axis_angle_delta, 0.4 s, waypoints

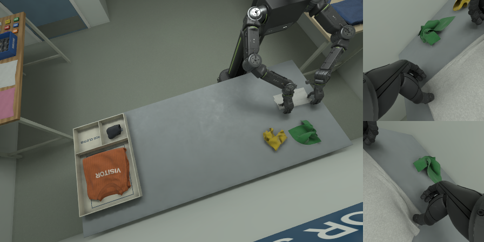R 639 -82 25, 0 0 -100, 99 11 0, 41, tips 13 13 104, 18 65 105, 3 66 105, -11 66 102, -23 67 92. L 633 124 25, 0 0 -100, -100 6 0, 40, tips 13 -13 105, 18 -65 105, 4 -66 105, -10 -66 102, -23 -68 92. Base. Camera 945 -894 1187, -35 3 -93, 28 96 -7

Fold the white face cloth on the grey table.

right position: -2.0 -0.1 2.6; rotation: 0.14 -0.99 0.00 3.1; gripper: 4.1; thumb: 0.0 0.0 0.0; index: 0.0 0.0 0.0; middle: 0.0 -0.1 -0.1; ring: 0.0 0.0 0.0; little: 0.0 0.0 0.0
left position: -2.0 0.0 2.6; rotation: 0.01 -1.00 0.02 2.9; gripper: 4.1; thumb: 0.0 0.0 -0.1; index: 0.0 0.0 0.0; middle: 0.0 0.0 -0.1; ring: 0.0 0.0 0.1; little: 0.0 0.0 0.0
